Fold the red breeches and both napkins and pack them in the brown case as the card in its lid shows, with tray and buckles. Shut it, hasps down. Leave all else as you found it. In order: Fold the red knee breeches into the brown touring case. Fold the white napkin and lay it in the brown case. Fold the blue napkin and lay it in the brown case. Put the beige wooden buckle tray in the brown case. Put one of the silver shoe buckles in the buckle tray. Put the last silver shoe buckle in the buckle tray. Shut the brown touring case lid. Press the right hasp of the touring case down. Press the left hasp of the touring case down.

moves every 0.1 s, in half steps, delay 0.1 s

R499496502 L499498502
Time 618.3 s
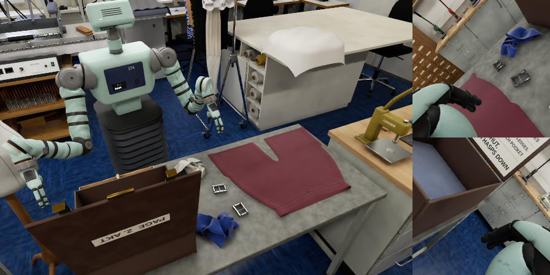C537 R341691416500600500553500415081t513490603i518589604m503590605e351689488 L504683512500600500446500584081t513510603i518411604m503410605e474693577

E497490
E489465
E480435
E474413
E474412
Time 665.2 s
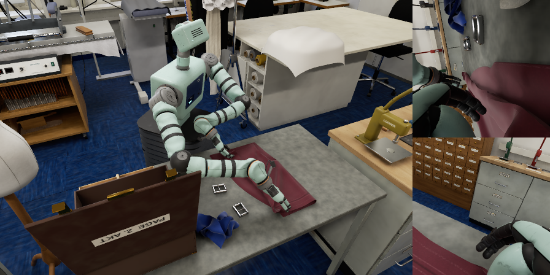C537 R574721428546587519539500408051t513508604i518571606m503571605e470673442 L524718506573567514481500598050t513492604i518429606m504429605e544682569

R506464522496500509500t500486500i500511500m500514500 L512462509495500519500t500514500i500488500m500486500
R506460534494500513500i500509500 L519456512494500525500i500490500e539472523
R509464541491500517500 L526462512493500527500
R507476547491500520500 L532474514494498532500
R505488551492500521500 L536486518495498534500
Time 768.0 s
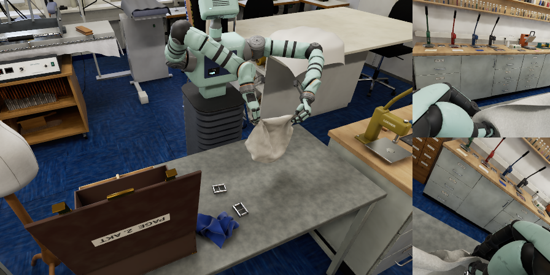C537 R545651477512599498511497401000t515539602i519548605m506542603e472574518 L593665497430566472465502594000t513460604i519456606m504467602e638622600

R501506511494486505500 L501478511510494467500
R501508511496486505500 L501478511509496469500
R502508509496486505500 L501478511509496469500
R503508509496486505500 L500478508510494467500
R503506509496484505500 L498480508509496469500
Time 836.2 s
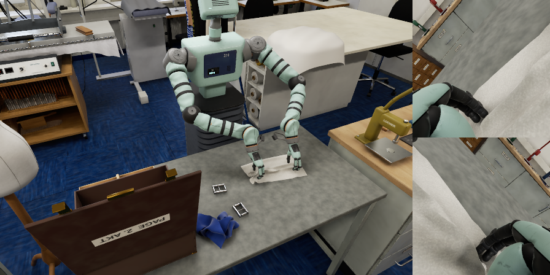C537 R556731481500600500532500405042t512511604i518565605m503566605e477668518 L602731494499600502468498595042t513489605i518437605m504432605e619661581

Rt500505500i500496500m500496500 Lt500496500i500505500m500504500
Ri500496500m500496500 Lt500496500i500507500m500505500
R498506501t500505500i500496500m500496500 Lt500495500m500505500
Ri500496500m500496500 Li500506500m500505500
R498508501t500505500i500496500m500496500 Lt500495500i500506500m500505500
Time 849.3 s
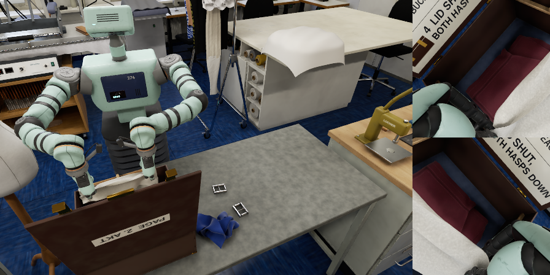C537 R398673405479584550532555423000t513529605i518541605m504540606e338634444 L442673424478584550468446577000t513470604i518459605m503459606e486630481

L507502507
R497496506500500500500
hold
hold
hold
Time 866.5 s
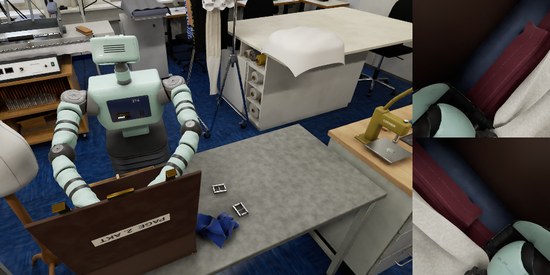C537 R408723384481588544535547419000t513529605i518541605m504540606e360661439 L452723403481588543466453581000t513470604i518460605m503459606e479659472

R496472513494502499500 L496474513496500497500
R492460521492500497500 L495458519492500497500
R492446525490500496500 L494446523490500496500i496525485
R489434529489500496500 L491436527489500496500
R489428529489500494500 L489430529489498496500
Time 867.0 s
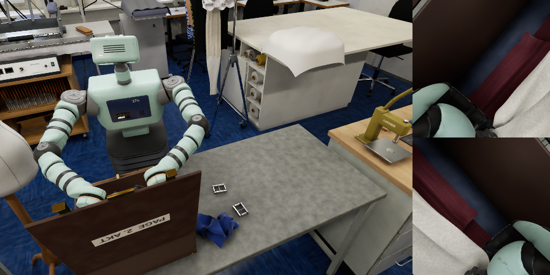C537 R407714388484592536536540416000t513529605i518541605m504540606e348657437 L451714406484592537464460584000t513470604i518460605m503459606e487653474

R489424529487500494500e453456500 L489424529489500494500i496525484m502515491e523446510
R489424527487500494500 L489424527487500494500
R492422525487500494500 L490422525487500494500t506461478
R492422523487500494500 L490422525487500494500
R492422523487500494500 L492422525487500494500
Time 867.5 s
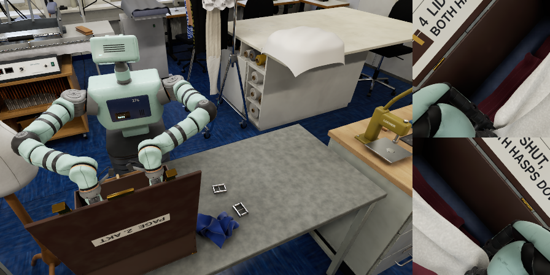C537 R404694394489597523538526411000t513529605i518541605m504540606e333645438 L448694413490596524462474588000t513471605i518460605m503459606e494639478

R492424525487500494500 L492424523487500494500
R492424525487500494500 L492424523487500496500
R494422525487500494500 L494424523487502496500
R497416528485502495500 L498418524485504493500
R499414528485504495500 L502414523483504493500
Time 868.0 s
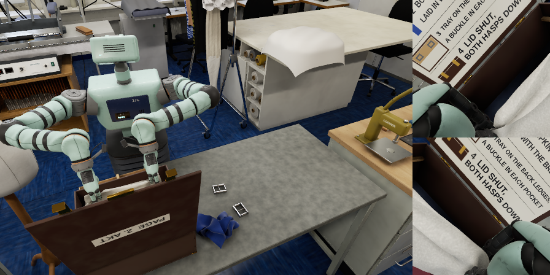C537 R402673400496599510539510408000t513529605i518541605m504540606e324635441 L446673418495599510461488592000t513470605i518460605m503460606e498625482

R505416531483504493500 L506414525483504493500
R506422534483504493500 L507422528483504493500
R506440538485506493500 L509440530483504493500
R507458544485506493500 L508458534485504493500
R508474550485504495500 L509474540487506494500
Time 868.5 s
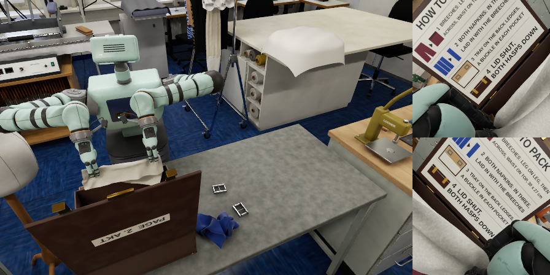C537 R403654409502600493534493406000t513529605i518541605m504539606e321624444 L448654425502600493465507593000t513470605i518460605m503460606e501613490

R508484558487506496500 L512482551487506496500
R508488570489506496500 L512488561489506496500
R509490579488506498500 L512490569489506496500
R509492579488506498500 L510492569489504496500
R510496573490504498500 L509494563490504496500
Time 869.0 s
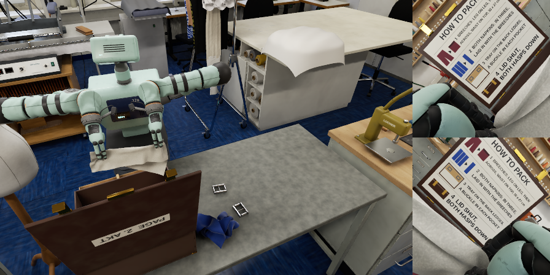C537 R405650426506598479528478407000t513529605i518541605m504539606e321616447 L451650440506598480471521593000t513470605i518460605m503460606e509609501

R507498556494502499500 L508496550494504497500
R504498537498502500500 L504498535498502498500
R502498521 L501498518
R499498508500500500500 L499498506500500500500
hold
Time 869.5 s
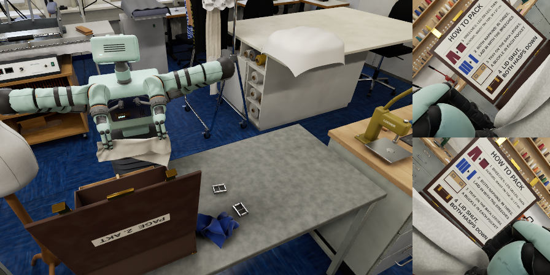C537 R407650437507597475526474407000t513529605i518541605m504539606e326609449 L453650449507597475473526593000t513470605i518460605m503460606e513607508

hold
R500496502
hold
hold
hold
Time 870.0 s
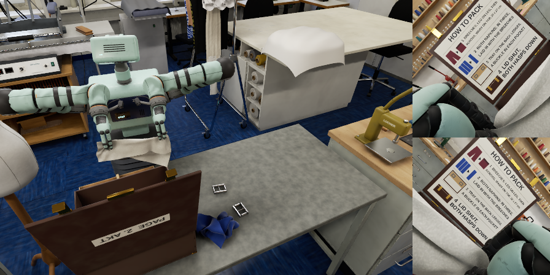C537 R407650437507597475526474407000t513529605i518541605m504539606e326609449 L453650449507597475473526593000t513470605i518460605m503460606e514607508

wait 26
B500501500
B499506501
B499514501
B498522502
B497529503
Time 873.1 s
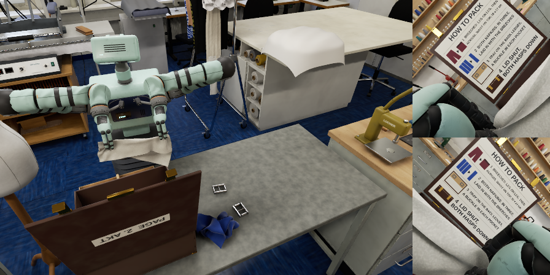C537 R408650437507597475526474407000t513529605i518541605m504539606e329609450 L454650450507597476473525593000t513470605i518460605m503460606e516607509

B496537504
B495544505
B495550505
Ri496474484 B495555506
B494560506
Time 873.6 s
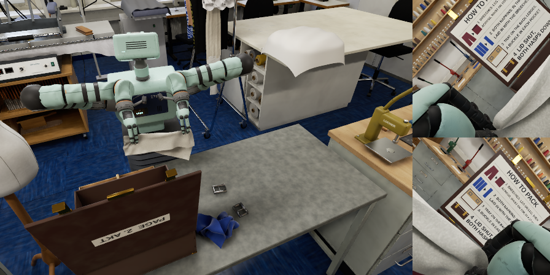C537 R431650446507597475528474408000t513529605i518541605m504539606e351609457 L477650460508597476472526592000t513470605i518460605m503460606e537607519

Lt506461477 B493563507
B493566507
B493568507
B492569507
B492569507
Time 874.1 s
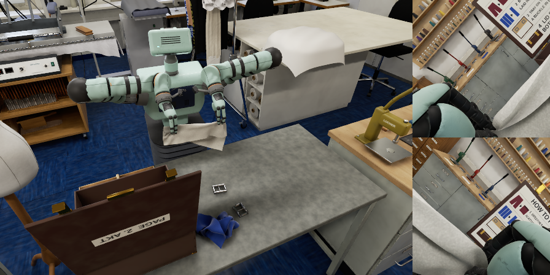C537 R467650461508597475530474408000t513529605i518541605m504539606e386609469 L513650475508597476469526592000t513470605i518460605m503459606e571607536

B493567507
B493565507
B494562507
B494558506
B494554506
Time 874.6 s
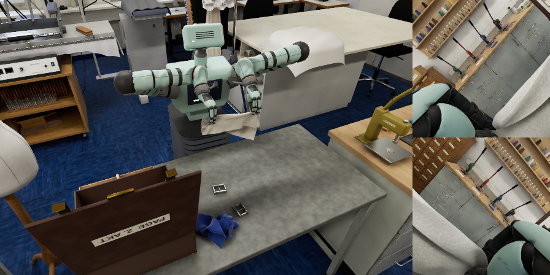C537 R505650477508597475533474409000t513529605i518541605m504539606e423609483 L549650492508597476467526591000t513470605i518460605m503459606e606607555

B495548505
B496541504
B496534504
B497527503
B498520502
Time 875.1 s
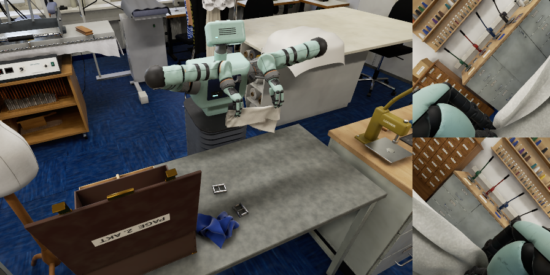C537 R530650488509597475535474410000t513529605i518541605m504539606e447609493 L574650505509597476465525590000t512470605i518460605m503459606e629607568

B499512501
hold
hold
hold
hold
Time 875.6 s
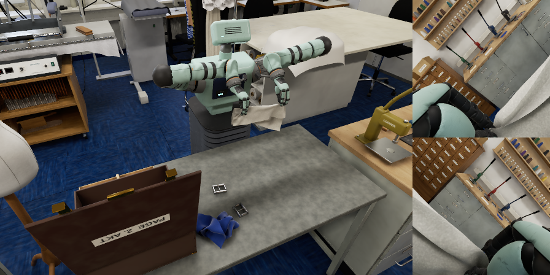C537 R535650491509597476535474410000t513529605i518541605m504539606e453609495 L579650508509597476465525590000t512470605i518460605m503459606e634607571

hold
hold
hold
hold
hold
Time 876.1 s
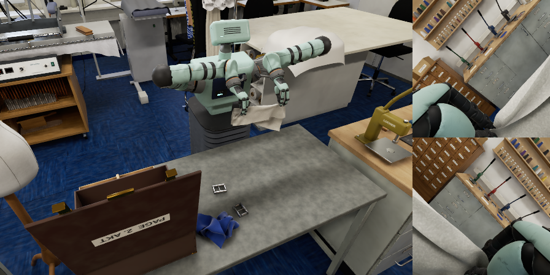C537 R535650491509597475535474410000t513529605i518541605m504539606e453609495 L579650508509597476465526590000t512470605i518460605m503459606e634607571

hold
hold
hold
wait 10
R501508502498500499500 L501506504498500499500
R505518504 L505518505496500499500
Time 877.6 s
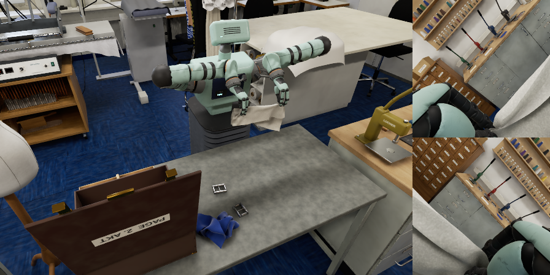C537 R535650491509597476535474410000t513529605i518541605m504539606e453609495 L579650507509597476465526590000t512470605i518460605m503459606e634607571

R511530505496500499500 L511532505496500499500
R515542506495498496500 L515542506494500498500
R513542506493498496500 L515544506495500496500
R510540503494500498500 L511540505495500496500
R510538503494500498500 L505538504495500496500e525596469
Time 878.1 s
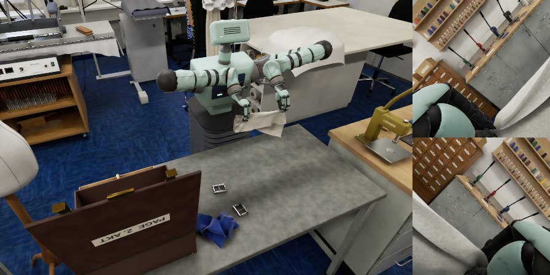C537 R538660491511595472535470411000t513529605i518541605m504539606e458613492 L582660508511595472465530589000t512470605i518460605m503459606e637613571

R508532502 L495534503495502495500e526684443
R506526502497500497500 L502528501496500499500e506742448
R504522501497500497500 L508522500496498501500e469754463
R504520501496498499500 L514522502496496499500e438728483
R503518503 L510522501494496498500e437664502
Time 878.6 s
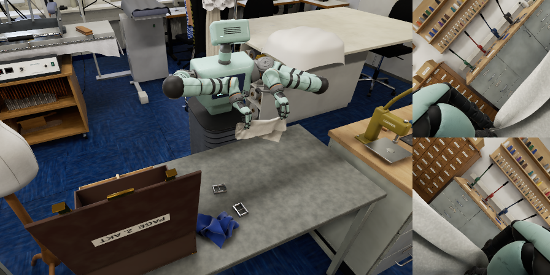C537 R540669491513594468534466413000t513529605i518541605m504539606e463618490 L584668508512594469467533588000t512470605i518460605m503459606e638660560

R503526503496500499500 L504528499493498496500e427642516
R506544500493500496500 L504528501e422624518
R509548496493500496500 L504514501499498498500e451568512
R505526497
hold
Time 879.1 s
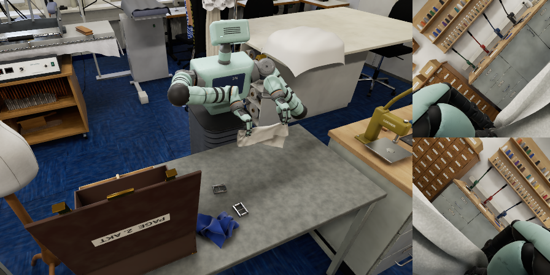C537 R542679490515592464534461415000t513529605i518541605m504539606e468626487 L586675508513593466466537586000t512470605i518460605m503459606e622694563

R499498504
hold
hold
hold
R500498500
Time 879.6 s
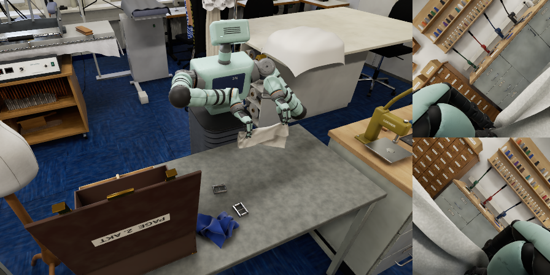C537 R543680490515592463534460415000t513529605i518541605m504539606e469627487 L586675508514593466466537586000t512470605i518460605m503459606e621694563

R500498500
L497494503
hold
hold
hold
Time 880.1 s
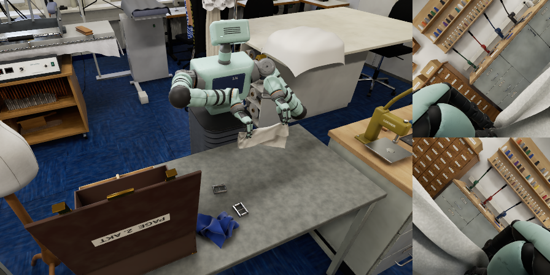C537 R543680490515592463534460415000t513529605i518541605m504539606e469627487 L586675507514593466466537586000t512470605i518460605m503459606e621694563

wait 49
R502504492502500501500 L502504494e507500506
R507512481 L507516483502500501500e513500512
R513518468504500501500 L512526470e520496518
R515524461506500502500 L517532461502500501500
R515526459504498501500 L519536460503500503500
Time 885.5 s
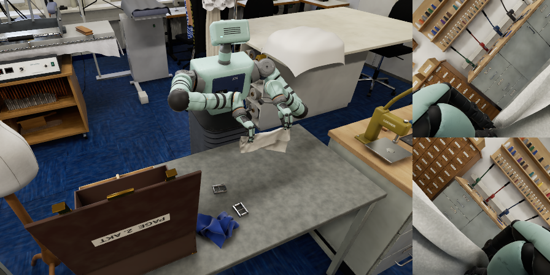C537 R545684484514593466534463414000t513529605i518541605m504539606e468630486 L588680502514594467465535587000t512470605i518460605m503459606e624694565

R515526459504498501500 L519538460503500503500
R515526459506500502500 L517538459502500501500
R515526461504500501500 L517536461502500501500
R513522468504500501500 L515528469
R508514477 L510518478501500502500
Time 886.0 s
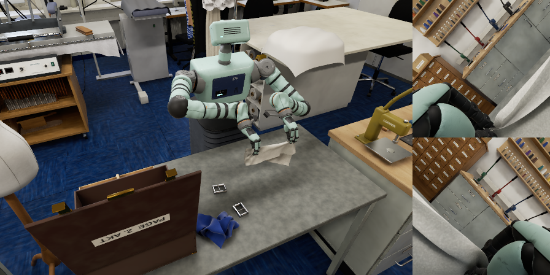C537 R549692472512595471535468412000t513529605i518541605m504539606e467637485 L594691490513595471465532588000t512470605i518460605m503460606e628693569

R503504490 L505508489
R500498500
hold
hold
hold
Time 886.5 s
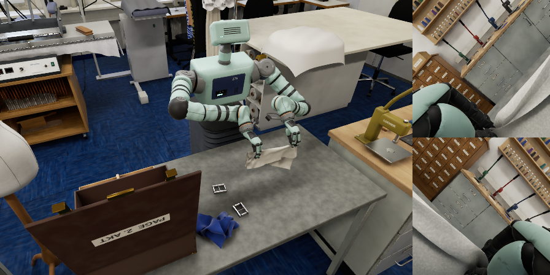C537 R550694470512595471535469412000t513529605i518541605m504539606e467639485 L595693488512595471464531588000t512470605i518460605m503460606e628692569

Le508490500
L498498501e528460497
Le545428494
Le548414492
Le539410492
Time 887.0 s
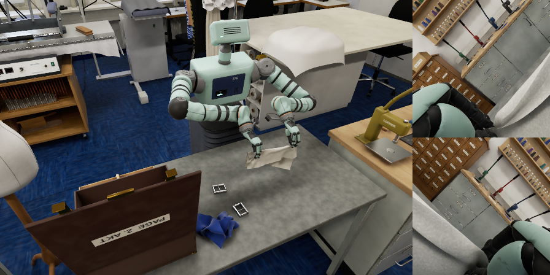C537 R550694470512595471535469412000t513529605i518541605m504539606e467639485 L595694488512595471464531588000t512470605i518460605m503460606e634684568

Le531410492
Le521430493
R498498501 L499496504
hold
hold
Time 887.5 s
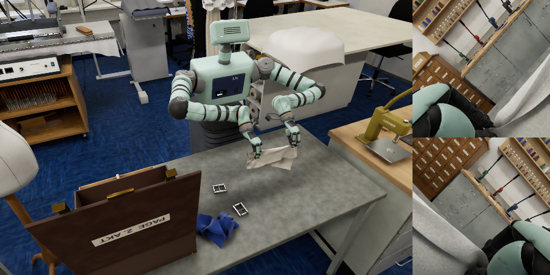C537 R550694470512595471535469412000t513529605i518541605m504539606e467639485 L595694488512595471464531588000t512470605i518460605m503460606e641665567

hold
hold
Ri496474484
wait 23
R499506502498500499500 L499506502496500499500
R499518502494498498500 L499518502493500496500
R499530502490498497500 L500530500491500495500
R501538498487500494500e509534498 L501538496487500494500
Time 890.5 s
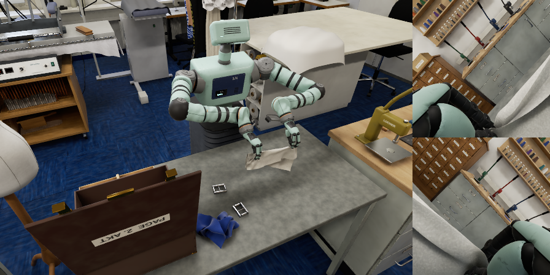C537 R551696470512594469536467413000t513529605i518541605m504539606e467641485 L595696488513594469465534587000t512470605i518460605m503460606e641667568

R502544492485500494500e511538499 L502544492485500494500
R504546486485500494500e510544501 L504548486485500494500
R509544474489500495500e512538503 L509544474488500497500
R514542464493500496500e518528503 L515540461492502498500
R515538461493500496500 L515538459493502496500
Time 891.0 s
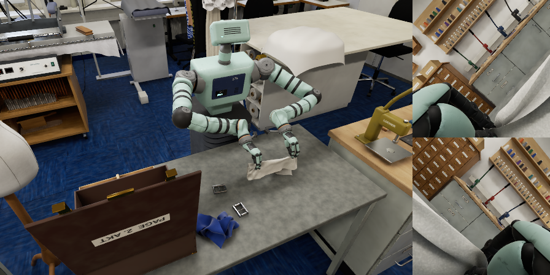C537 R552708466517589458534455417000t513529605i518541605m504539606e470651485 L597708483517589458466545583000t512470605i518460605m503460606e639675570

R514540462 L514538464
R508544479502500501500 L508544479501500502500e489508489
R499548498511500505500 L501548496511500505500
R496544507521500508500 L498542508521500508500
R495534511526500509500e510492501 L495534511526500511500
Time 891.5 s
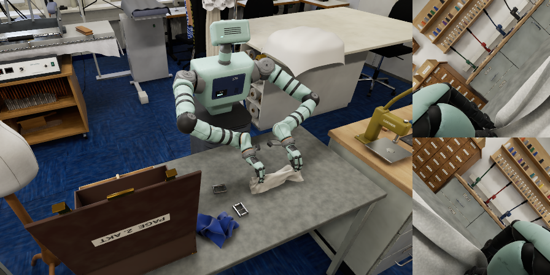C537 R555722458516590459534456417000t513529605i518541605m504539606e474658486 L600721476517590459467544583000t512470605i518460605m503460606e636679567

R494522513528500510500 L495522511528500512500
R495512511526500509500 L495512511526500509500
R495506511521500508500 L495506511519500507500
R495500509513500506500 L495500509513500506500
hold
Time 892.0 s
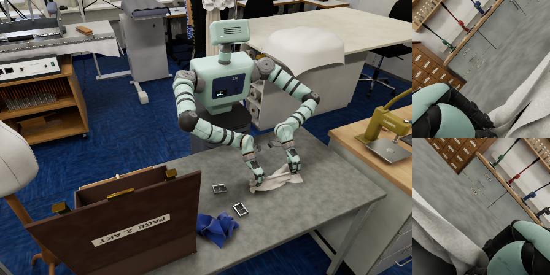C537 R554729462508598481537480409000t513529605i518541605m504539606e476656486 L598729479508598481464521591000t512470605i518460605m503460606e635676565

R498496501502500501500
R498496501
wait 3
L499498502
L500498500
hold
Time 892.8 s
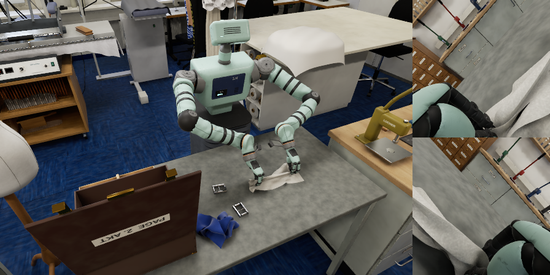C537 R554729462507599484537483409000t513529605i518541605m504539606e476655486 L598729480507598483463518591000t512470605i518460605m503460606e635676564

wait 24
Rt505539478 Lt506462478
Rt504535482i497478488m501490493 Lt505466482i497521487m502511492
Rt501518493i499496497m500503498 Lt502484493i499505497m501499497
Rt500498499i500512500m500514500 Lt501504499i500487501m501487500
Rt500491500i500517501m500517500 Lt500510500i500485500m500486500
Rt499487500i500517499m500517499 Lt500514501i499483499m500484500
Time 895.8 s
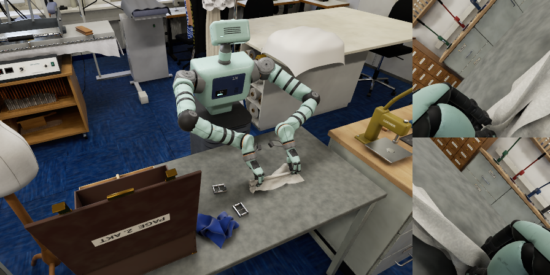C537 R554729462507599484537483409003t513531604i518547605m503547605e476655486 L598729479507598483463518591003t513469603i518453605m503453605e635676564

Rt499491501i500509500m500509500 Lt500509501i500490500m500491500
Rm500503500 Li500497500m500496500
Ri500499500
Ri500499500m500499500
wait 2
R498484499503500503500t500497499i500503500m500503500 L499484502504500501500t500503500i500496500m500497500
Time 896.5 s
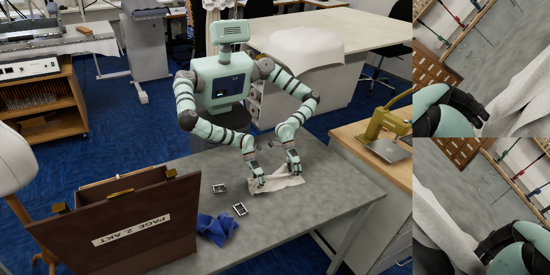C537 R554729462507599484537483409026t512520605i518558605m503558605e476655486 L598729479507598483463518591026t513480604i518442605m503441605e635676564

R498472499507500504500t500496499i500505500m500505500 L502472501508500502500t500504500i500495500m500495500
R497462497509500505500t500496500 L502462499511498505500t500504500
R496454493513500506500i500502500m500502500 L507454498515498506500m500498500
R491458489517500507500t500496500i500503500m500503500 L511456497517500507500t500504500i500497500m500497500e505458483
R488464484517500507500e496466499 L516464496519500507500
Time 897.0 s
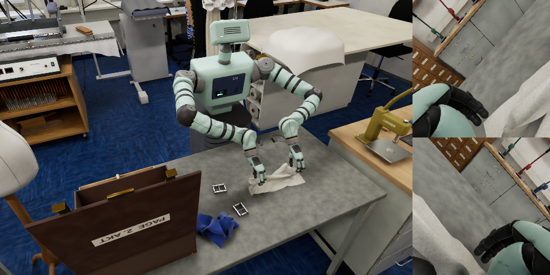C537 R553720461502600493538493408035t512516605i518563605m503563605e475649485 L600721479503600493462507592035t513484604i518437605m503437605e636670562

R486468475517500507500e494470500 L523468492519500507500
R480472468517500507500e492478500 L532470490517500507500
R474476460517500507500 L539476488517500505500
R471480455517500507500 L543480485517500507500
R475486462513500506500 L537486487513500506500
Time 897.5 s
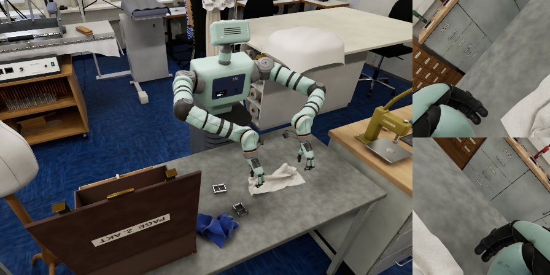C537 R547713452495599510537511408040t512513604i518565605m503565605e472641485 L608714477496599511462489592040t513487604i518435605m503434605e637661560

R479492471510500503500 L527492493510500503500
R487494486506500502500 L515496498
L504496501500500500500
R499496502
hold
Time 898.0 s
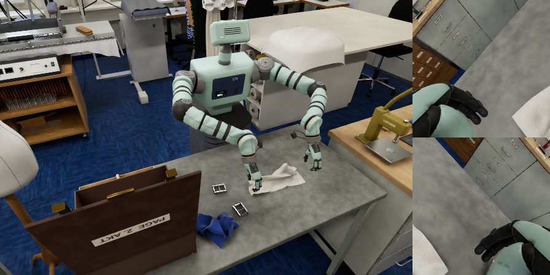C537 R544712447493598517537518409040t512513604i518565605m503565605e471641485 L614713475493598517463482591040t513487604i518435605m503434605e637660558

R499498502t501502500i500498500m500498500 L498498501t500498500i500502500m500502500
R500502500t501506500i500497500 L495500496502500501500t500494500i500503500
R504504501504500501500t501502500i500499500 L492502490504500501500t500498500i500502500
R508508502505500504500t500506500i500497500m500498500 L490506485506500502500
R510514501507500504500t500499500i500501500m500500501 L487512480508500502500
